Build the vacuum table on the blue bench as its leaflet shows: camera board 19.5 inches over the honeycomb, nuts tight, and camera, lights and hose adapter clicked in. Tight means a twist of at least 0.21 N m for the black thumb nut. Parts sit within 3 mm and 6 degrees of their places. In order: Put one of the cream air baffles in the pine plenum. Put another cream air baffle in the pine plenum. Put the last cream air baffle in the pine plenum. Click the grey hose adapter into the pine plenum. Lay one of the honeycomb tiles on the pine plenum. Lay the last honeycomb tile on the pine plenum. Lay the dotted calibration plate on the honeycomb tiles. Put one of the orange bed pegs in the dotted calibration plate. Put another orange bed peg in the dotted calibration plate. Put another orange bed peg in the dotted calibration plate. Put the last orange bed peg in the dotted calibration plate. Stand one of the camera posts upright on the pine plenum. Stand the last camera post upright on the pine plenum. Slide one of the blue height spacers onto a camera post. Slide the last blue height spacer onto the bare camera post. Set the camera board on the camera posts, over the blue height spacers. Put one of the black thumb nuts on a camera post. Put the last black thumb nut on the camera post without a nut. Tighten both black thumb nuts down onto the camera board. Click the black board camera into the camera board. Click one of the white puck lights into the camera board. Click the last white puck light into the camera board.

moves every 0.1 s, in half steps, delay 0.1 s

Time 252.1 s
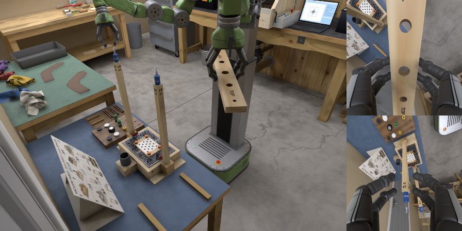C537 R411609557516587453595500532035t519475647i518525646m482525646r482476646e468585613 L533592419500600500600500500047t518532646i518468646m482468646r482532646e561554488

L434496534502464501500i501538484m501537486r501464486e463498508
L432494533500464500500i501538484m501537486r501464486e461500510
L434496534500462500500i501538484m501537486r501464486e461502510
L432496537499462502500i501538484m501537486r501464486
L428496542499464502500i501538484m501537486r501464486
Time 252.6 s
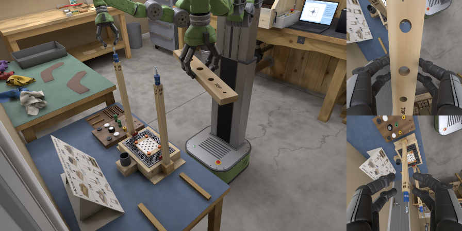C537 R410609557516587453595500532035t519475647i518525646m482525646r482476646e468584613 L514591428500600500593500536047t518532646i518468646m482468646r482532646e551553491

L423496554502468501500i501538484m501537486r501464486e455496521
L421496567502472501500i501538484m501537486r501463486e453504526
L421498575500480500500i501538484m501537486r501463486e455506533
Re495498496 L426498579500488500500i501538484m501537486r501464486e459504539
L429496582500492500500i501538484m501537486r501464486
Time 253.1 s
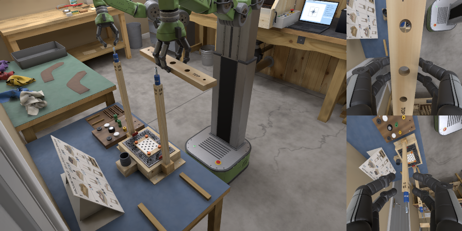C537 R410609558516587453595500532035t519475647i518525646m482525646r482476646e468585613 L493591441500600500582500557047t518531646i518468646m482468646r482532646e540553499

L432496584500494503500i501538484m501537486r501464486
Re495498496 L434498585502496501500i501538484m501537486r501464486e460508537
L435498584i501538484m501537486r501464486
L434498583500498500500i501538484m501537486r501464486e457502535
L434498583500496500500i501538484m501537486r501464486e457502535
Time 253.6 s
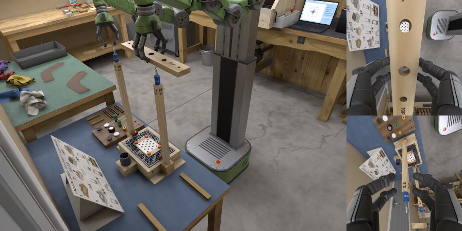C537 R410609558516587453595500532035t519475647i518525646m482525646r482476646e468584613 L471591466500600500579500562047t518532646i518468646m482468646r482532646e530553511

L434498583i501538484m501537486r501464486e455500533
L434498583502498501500i501538484m501537486r501464486
L443500575502496501500i501538484m501537486r501464486
L454502563i501538484m501537486r501464486
L472512541i501538484m501537486r501464486
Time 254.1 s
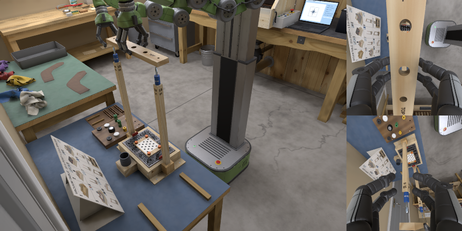C537 R410609558516587453595500532035t519475647i518525646m482525646r482476646e468584613 L453592487501600501576499565047t518532646i518468646m482468646r482532646e519552521

L491522518
L502520504
hold
hold
hold
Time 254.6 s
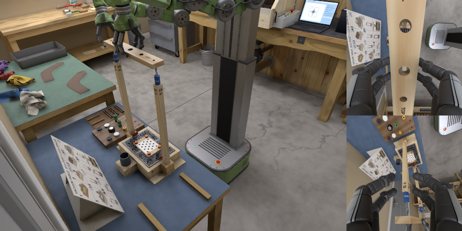C537 R410609558516587453595500532035t519475647i518525646m482525646r482476646e468584613 L449596491500600501576499565047t518532646i518468646m482468646r482532646e516554524

hold
hold
L509498502
R507498498 L513498503
hold
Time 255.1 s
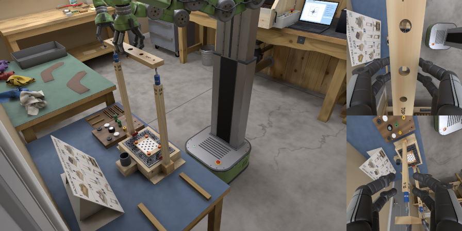C537 R410609558516587453595500532035t519475647i518525646m482525646r482476646e468584613 L449595491500600501576500565047t518532646i518468646m482468646r482532646e516554524

R507496498
hold
R504498501
hold
hold
hold
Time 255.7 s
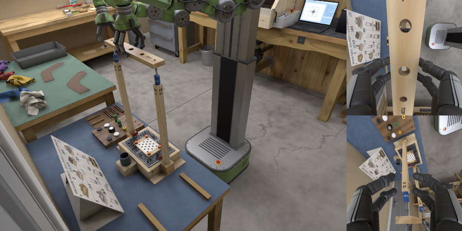C537 R411609557516587453595500532035t519475647i518525646m482525646r482476646e468584613 L450595491500600501576499565047t518532646i518468646m482468646r482532646e517555524

hold
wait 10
L507504503
L507510503498498499500
L507508503
L507506503
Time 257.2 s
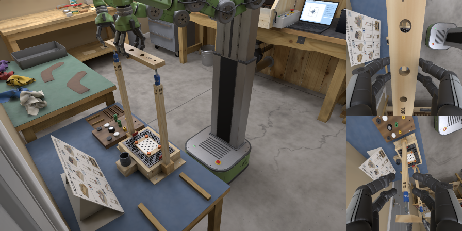C537 R411609557516587453595500532035t519475647i518525646m482525646r482476646e468584613 L450597491500600500576499565047t518532646i518468646m482468646r482532646e517556524

L507508501
L507510501
L507506501
hold
hold
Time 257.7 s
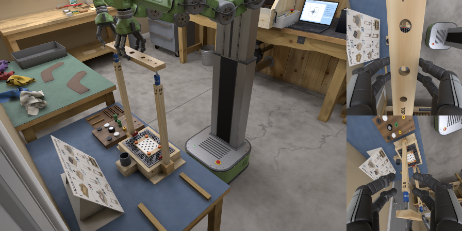C537 R411609557516587453595500532035t519475647i518525646m482525646r482476646e468584613 L450599492501600500576499565047t518532646i518468646m482468646r482532646e517558524

L506502502
L503508503500500497500
L503512503499500494500
L503514503
L506518502
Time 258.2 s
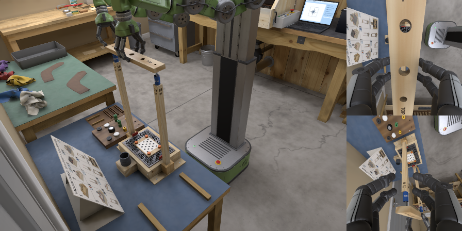C537 R411609557516587453595500532035t519475647i518525646m482525646r482476646e468584613 L449602492504600500576497565047t518532646i518468646m482468646r482532646e516558524

L509518502500500503500
L510514500501500506500
L510510500501500506500
L510510500
L507510501
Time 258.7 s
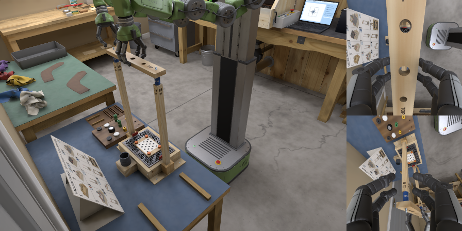C537 R411609557516587453595500532035t519475647i518525646m482525646r482476646e468584613 L450606492501600500576500565047t518532646i518468646m482468646r482532646e517564525

L506506502
hold
L506500502
hold
L507502501t500480494i501530490m501529491r501472491
Lt500493499i500511498m500510498r500490498
Lt500501500i500499500m500499500r500501500
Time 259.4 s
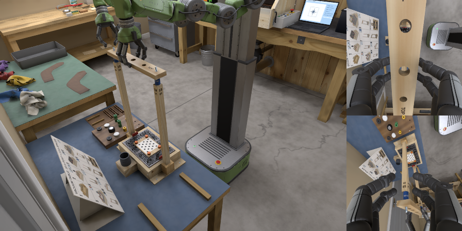C537 R411609558516587453595500532035t519475647i518525646m482525646r482476646e468584613 L450608492500600500576500565047t518532646i518468646m482468646r482532646e517565525

Lt500501500i500499500m500499500r500501500
L504502501t500502500i500499500m500499500r500501500
Lt500502500i500499500m500498500r500502500
Lt500505500i500495500m500494500r500506500
Lt500507500i500492500m500492500r500508500
Lt500505500i500494500m500494500r500506500
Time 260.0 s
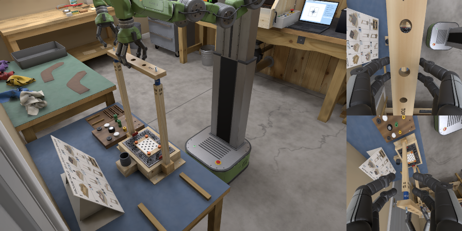C537 R411609557516587453595500532035t519475647i518525646m482525646r482476646e468584613 L450608492501600500576499565054t518535646i518465646m482465646r482535646e517565525

Lm500497500r500503500
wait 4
L506498499
hold
hold
hold
R515522504503508503500t500501500 L504472501
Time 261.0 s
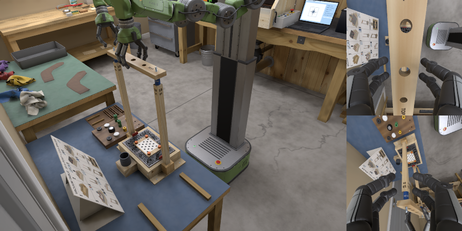C537 R411609557516587453595500532035t519475647i518525646m482525646r482476646e468584613 L450608491501600500576499565065t518541646i518459646m482459646r482541646e517565524

R528550507507516503500t500508498i500489497m500489497r500511497 L507444498
R541578510513524503500t500502500i500499500m500498500r500501500 L521434481499494502500
R548596513516530503500t500505499i500493499m500493499r500507499 L538442459499486502500
R552608511519534502500t500514496i500482494m500482494r500518494e533550504 L556464430500478500500e521482461
R552614511520534501500t500499500i500501501m500502501r500498501 L572488404502470501500
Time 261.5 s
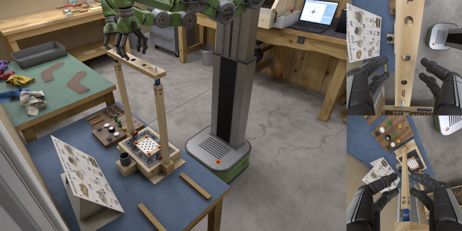C537 R417626560506591458599500515026t519479646i518521645m482520646r482480645e480599614 L453596487500600500572500569065t518541646i518459646m482459646r482541646e519555522

R552616511520534501500 L580502395502466501500
R553616514521536499500t500491503 L584502396500466500500
R550614514520536498500 L585498401498466499500
R550614514520534498500 L590498408498466499500
R550614517519534495500 L594498414500466500500
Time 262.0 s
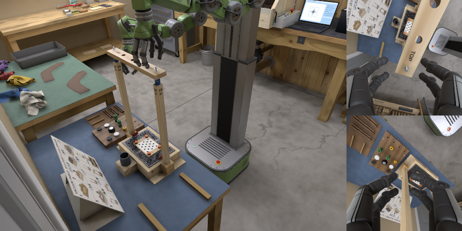C537 R431658564496597476598500481027t519478647i518521646m482521646r482479646e498615618 L473594459500600501548499588065t518541646i518459646m482459646r482541646e530553508

R549614516519536492500 L598498417499466502500
R547614515518534494500 L602498421498466499500
R546612514516532493500e510520500 L604500425498466499500e545524454
R535606510511526493500 L608498430500466500500
R525596507508518496500e500514497 L611500435500466500500e551518459
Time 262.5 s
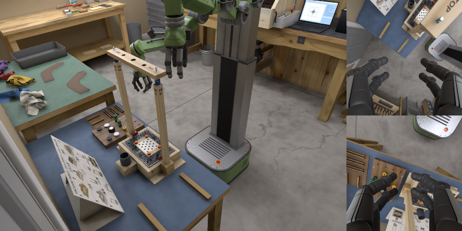C537 R444690568498600496587500450028t519478647i518522646m482522646r482478646e506624619 L500594436500600500517500599065t518541646i518459646m482459646r482541646e543553496

R515588507504510498500e497508495 L614496441498466499500e554510464
R506578505501504498500e494506495 L617498447498466499500e556504468
R503572503e492506494 L619498454498466499500e558500472
R502566501e491504492 L622498460500466500500e558500475
R499552502 L624498464500466500500
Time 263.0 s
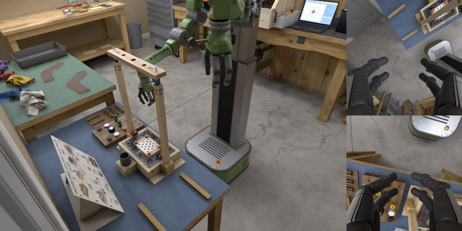C537 R447714569500600500582500442028t519478647i518522646m482522646r482478646e504627617 L531594419500600500484500599065t518541646i518459646m482459646r482541646e559555487

R499538502 L625498469498468499500
R500520503 L627496476498468499500
L626498483500466500500e562502486
L627496489500466500500e562512486
L627498495498466499500e562510490
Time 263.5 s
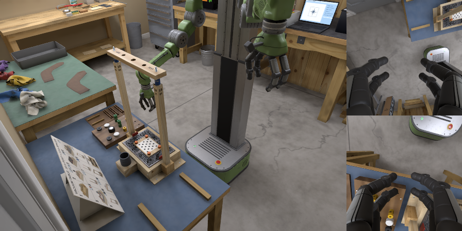C537 R447723569500600500582500443028t519478647i518522646m482522646r482478646e501628615 L566594409499600500454499589065t518541646i518459646m482459646r482541646e578555483

L628498500500466497500e562504496
L624498505501466498500e561500498
L610498506500470500500
L593498508498476499500
L568496508498482499500
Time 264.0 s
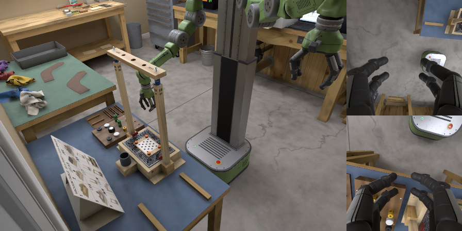C537 R447723569500600500582500443028t519478647i518522646m482522646r482478646e501629615 L600595408499600501429499570065t518541646i518459646m482459646r482541646e595555482

L546496506498488499500
R499500502 L522498505
hold
L499498504501500498500
hold
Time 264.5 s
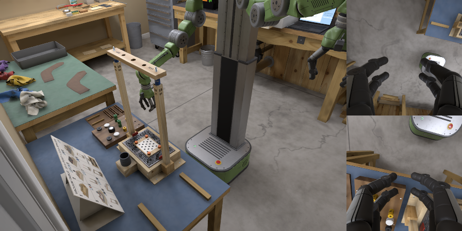C537 R447723569500600500582500443028t519478647i518522646m482522646r482478646e501629615 L611594409499600500422500563065t518541646i518459646m482459646r482541646e600555482

hold
hold
hold
L498496506
R497500503 L495496509
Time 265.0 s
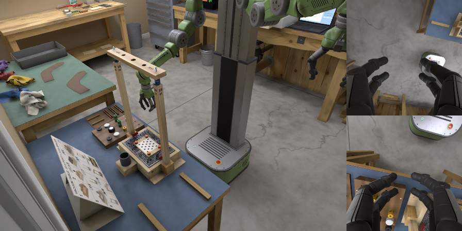C537 R447723569500600500582500443028t519478647i518522646m482522646r482478646e501629615 L611594409500600500422500563065t518541646i518459646m482459646r482541646e600555482

hold
hold
L499498504
hold
hold
B503499500
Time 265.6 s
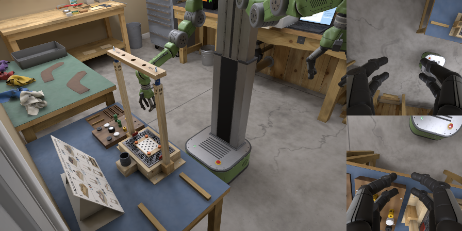C537 R447723569500600500582500443028t519478647i518522646m482522646r482478646e501629615 L610594409500600500422500563065t518541646i518459646m482459646r482541646e600555482

B509496500
B517492500
B525489500
B532487499
B537484499
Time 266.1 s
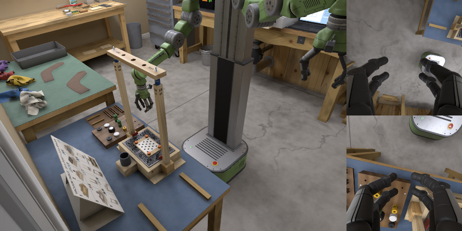C537 R439723567500600500582500443028t519478647i518522646m482522646r482478646e494629612 L602594407500600500422500563065t518541646i518459646m482459646r482541646e593555480

B542481499
B547479499
R500498503 L502496507 B550478499
B551478499
B552478499
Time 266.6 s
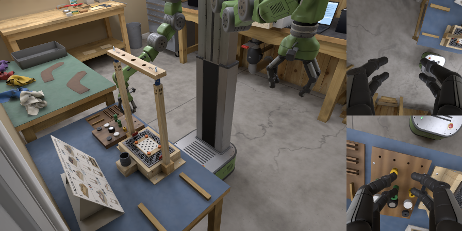C537 R412723559500600500582500442028t519478647i518522646m482522646r482478646e469629605 L574594398500600500422500563065t518541646i518459646m482459646r482541646e567555472

B552477499
B551478499
B548479499
B544481499
B539483500
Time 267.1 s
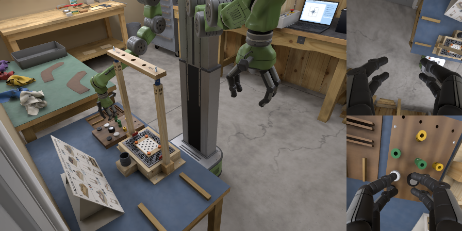C537 R382723551500600500581500442028t519478647i518522646m482522646r482478646e440629597 L544594389500600500423500563065t518541646i518459646m482459646r482541646e538555463

B534485500
B527488499
B520491499
B512495500
hold
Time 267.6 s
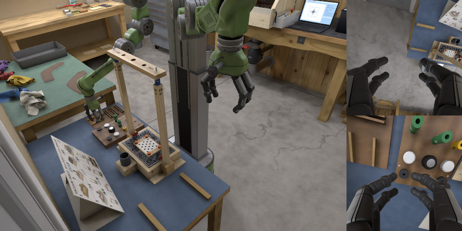C537 R366723546500600500581500442028t519478647i518522646m482522646r482478646e422629592 L528594384500600500423500563065t518541646i518459646m482459646r482541646e520555458

hold
hold
hold
hold
hold
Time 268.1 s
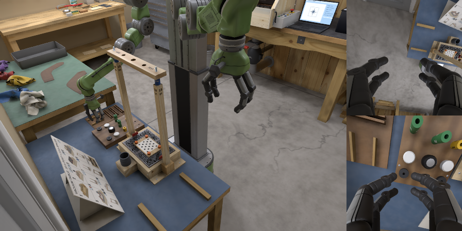C537 R367723546500600500581500442028t519478647i518522646m482522646r482478646e421629591 L529594385500600500423499563065t518541646i518459646m482459646r482541646e519555458

hold
hold
hold
hold
R502516501
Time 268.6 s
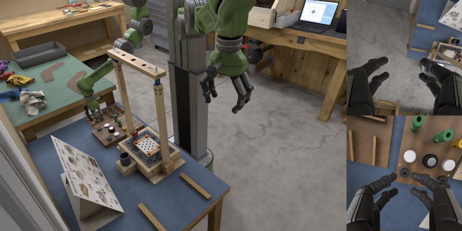C537 R366723546500600500581500442028t519478647i518522646m482522646r482478646e421629591 L528594384500600500423500563065t518541646i518459646m482459646r482541646e518555458

R500538503
R499548502
R499550502
R502546501
R502540504
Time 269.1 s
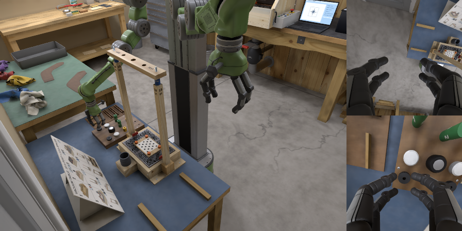C537 R366734546501600500581500442028t519478647i518522646m482522646r482478646e417631588 L528594384500600500423500563065t518541646i518459646m482459646r482541646e518555458

R500532503
R500524503
R502514501
hold
hold
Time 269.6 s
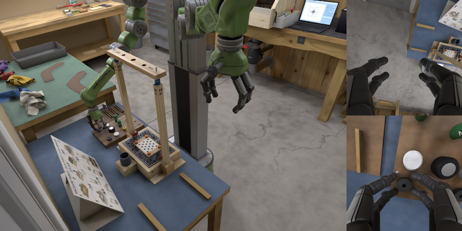C537 R366741546500600500581500442028t519478647i518522646m482522646r482478646e414632585 L528594384500600500423500563065t518541646i518459646m482459646r482541646e519555458

hold
Rt500503500i500498500m500497500r500502500
Rt500505500i500496500m500495500r500504500
Rt500505500
Rt500505500i500496500m500495500r500504500
Rt500504500i500496500m500495500r500504500
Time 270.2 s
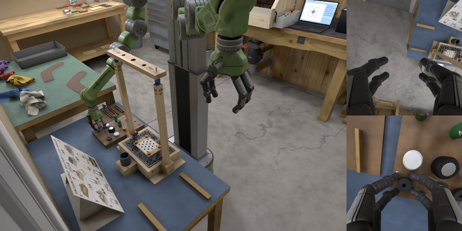C537 R366741546500600500581500442019t519483647i518518646m482517647r482481646e414632585 L528594384500600500423500563065t518541646i518459646m482459646r482541646e519555458

Ri500496500r500504500
Rt500503499i500497499m500496499r500503499
Rt500510496i500488495m500487495r500512495
R500496503t500513494i500483493m500483492r500517493
R500478503t500508497i500489496m500488495r500511496
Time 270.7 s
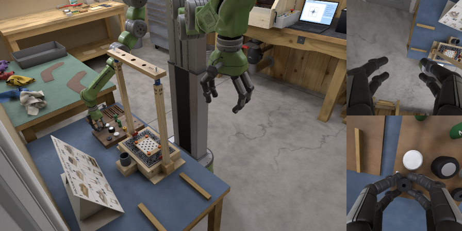C537 R366741546500600500581500442006t519489645i518511645m482511645r482488645e414632585 L528594384500600500423500563065t518541646i518459646m482459646r482541646e518555458

R500454503i500493498m500492497r500507498
R500430500500502500500t499504499i500495498m500494498r500505498
R499412494500506500500i500495498m500495498r500505498
R495396478500518500500t499503499i500496499m500496499r500504499
R491386460501530498500t499502499i500498499m500497499r500502499 L499498504
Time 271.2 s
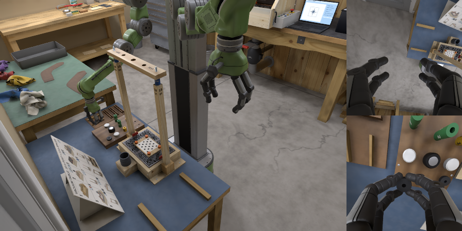C537 R366724544499600500579500439004t519490646i518510645m482509645r482489645e420629590 L528594385500600500423500563065t518541646i518459646m482459646r482541646e519555458

R489382450500538497500t499501500i500499500m500499500r500501500
R487382449500540497500t499500500i500501500m500499500r500499500
R489384450501540498500m500501500
R489382450501540498500t499500500i500502501r500499501
R489382450500538497500m500501500r500499501
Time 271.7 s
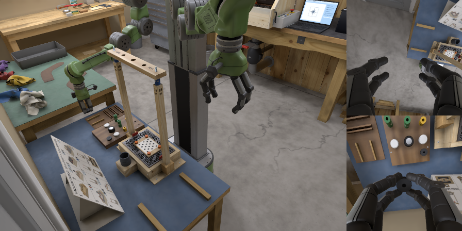C537 R363692531499600500553500415007t519489646i518512645m482511646r482488645e418617585 L528594384500600500423500563065t518541646i518459646m482459646r482541646e518555458

R489380450500538497500t500499500r500498501
R489380450501540498500i500501500e474444456
R489382450501540498500e472450455
R489382450500540500500i500501500m500501500e472448452
R489382450500540500500t499502499i500498499m500498499r500502499e472444452
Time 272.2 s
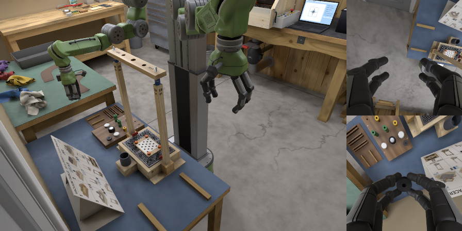C537 R360660516500600500518500402010t519488646i518513646m482512646r482486646e413603576 L528594384500600500423500563065t518541646i518459646m482459646r482541646e518555458

R490382451498538499500t499504499i500496499m500496499r500505498e469442449
R490382451498538499500i500494498m500494498r500506498e469438447
R489382453500540500500t500505498i500493497m500493497r500507497e470432445
R489382453500540500500t500504498i500495498m500494498r500505498e468426444
R490384451498538499500t500502499i500498499m500496499r500502499e468420444
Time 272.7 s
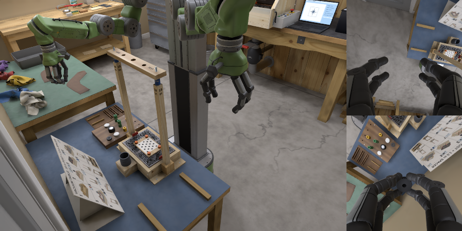C537 R357628502500600500481500402006t519489646i518511645m482511645r482488645e405586562 L528594384500600500423500563065t518541646i518459646m482459646r482541646e518555458

R490384451498538499500i500500501m500498499r500500501
R496382451499538502500m500498499
R509386448499534502500t500501500i500499500r500501500
R544414443m500499500e507444449
R577444439497500500500t499500500i500500499m500499500r500500499
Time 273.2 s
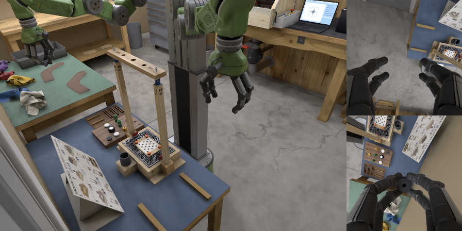C537 R357598487501600501450501413007t519489646i518512646m482511646r482488646e400557549 L528594384500600500423500563065t518541646i518459646m482459646r482541646e518555458

R600474439499486502500i500501500m500501500r500499500
R612488444499480502500
R617500450497476500500i500501501r500499501e556506468
R618500456497476500500m500499500e558508470
R617500463498476499500i500499499m500497499r500501499e558504472
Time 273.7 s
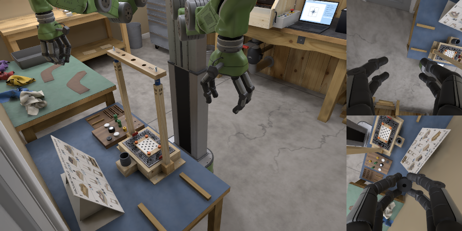C537 R383593471500600500462500407008t518489646i518513646m482513646r482487646e413554540 L528594384500600500423500563065t518541646i518459646m482459646r482541646e519555458

R619498467498476499500m500498499e560500474
R622498472500476500500i500499500m500499500e562500478
R626498478500476500500i500499500m500498500e563498479
R628498485498476499500t500504499i500496499m500495499r500505499e562500483
R628498490498476499500i500495498m500494498e562500486
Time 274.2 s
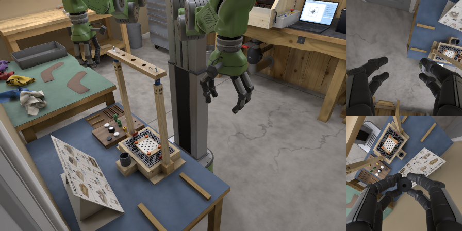C537 R419593460499600500487500401009t518488646i518513646m482512646r482487645e430554534 L528594384500600500423500563065t518541646i518459646m482459646r482541646e518555458

R626498496500476500500e563500489
R624498502500476500500t500502499i500497499m500496499r500502499e563498492
R625500508500476497500t500501500i500499500m500498500r500501500e562500496
R622500511500476497500m500499500e562500496
R608500512500478500500i500499500r500501500e557500497
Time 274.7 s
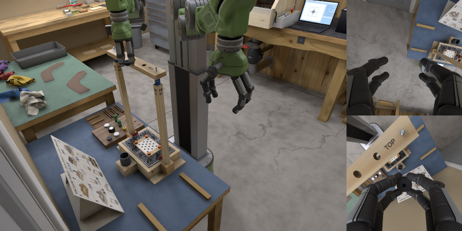C537 R451593459500600500507500400007t519489646i518512646m482512646r482488646e448554533 L528594384500600500423500563065t518541646i518459646m482459646r482541646e518555458

R591498511500482500500t500500499i499500500r500500499e548502495
R564504510498488499500m500499500r500500499e532504495
R537508509498494499500r500499500e518506497
R517506508t499500500m500500499
Rt499501500i500499499m500498499r500502500
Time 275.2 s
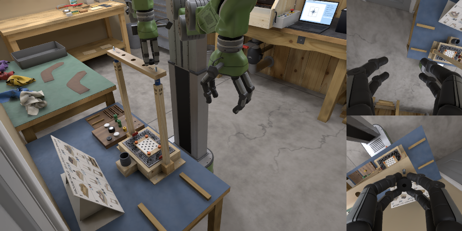C537 R473594460499600500522500402009t519488646i518513646m482512647r482486646e459555533 L528594384500600500423500563065t518541646i518459646m482459646r482541646e518555458

Rt500502500i500497499m500497498r500504499
R499500507501498498500t500503499m500496499
hold
R501498506500500500500t500501500i500499500m500498500r500501500
hold
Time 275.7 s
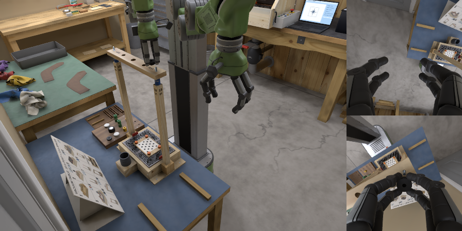C537 R473595460500600500522500403007t519489646i518512646m482511646r482487646e459555533 L528594384500600500423500563065t518541646i518459646m482459646r482541646e518555458

Ri500499500m500499499
Rt499500500i500500499r500501500
Ri500501500r500500499
R498498509m500499500
R497498510m500500501r500499500
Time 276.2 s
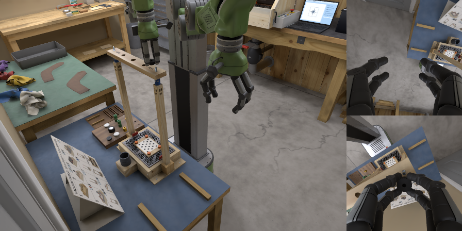C537 R473595460500600500522500403009t518488647i518513646m482512646r482487646e459555533 L528594384500600500423500563065t518541646i518459646m482459646r482541646e518555458

hold
hold
Rm500499499
Rr500501500
hold
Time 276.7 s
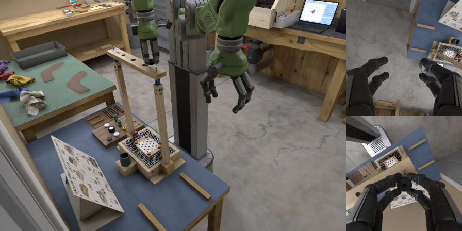C537 R473595460500600500522500403009t518488647i518513646m482513647r482486646e459555533 L528594384500600500423500563065t518541646i518459646m482459646r482541646e518555458

hold
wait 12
R508504509
R517508511
R518510512
R515508510
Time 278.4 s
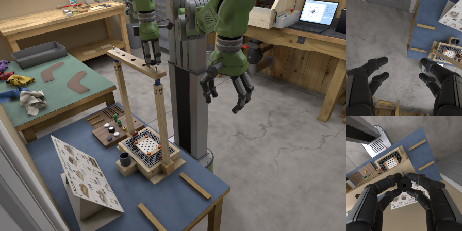C537 R474596461500600500522500403009t518488647i518513646m482513646r482486646e460556534 L528594384500600500423500563065t518541646i518459646m482459646r482541646e518555458

hold
hold
hold
hold
R499500504
